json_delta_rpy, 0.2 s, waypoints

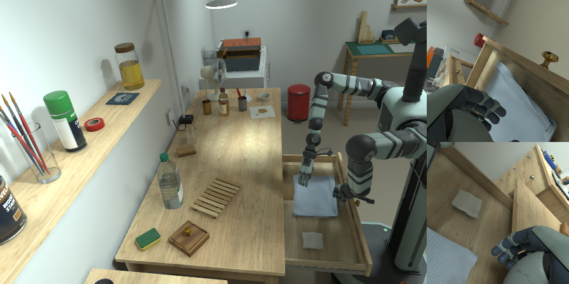R 439 66 837, 0 -2 -100, 37 93 -2, 46, tips 12 10 105, 18 69 106, 3 69 105, -11 69 102. L 300 157 803, 21 -5 -98, 2 100 -5, 33, tips 13 -18 104, 18 -63 105, 4 -64 105, -11 -63 102. Base. Camera 582 1264 1858, 20 -81 -54, -98 -17 -10

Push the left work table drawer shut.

{"right": {"position": {"x": -4.0, "y": -39.8, "z": 20.4}, "rotation": {"roll": 0.3, "pitch": -0.3, "yaw": -4.0}, "grip": 0.58, "thumb": {"thumb_x": 0.0, "thumb_y": -1.0, "thumb_z": 0.0}, "index": {"index_x": 0.0, "index_y": 0.4, "index_z": 0.0}, "middle": {"middle_x": 0.0, "middle_y": 0.9, "middle_z": 0.0}, "ring": {"ring_x": 0.1, "ring_y": -0.3, "ring_z": 0.0}}, "left": {"position": {"x": -6.8, "y": -10.3, "z": 12.7}, "rotation": {"roll": 2.0, "pitch": -5.3, "yaw": -0.1}, "grip": 0.39, "thumb": {"thumb_x": 0.1, "thumb_y": 0.2, "thumb_z": 0.3}, "index": {"index_x": 0.0, "index_y": 1.1, "index_z": 0.0}, "middle": {"middle_x": 0.0, "middle_y": 2.6, "middle_z": 0.0}, "ring": {"ring_x": 0.0, "ring_y": 4.0, "ring_z": 0.0}}, "base": {"forward": 0.0, "left": 0.1, "turn_left": 0.0}}
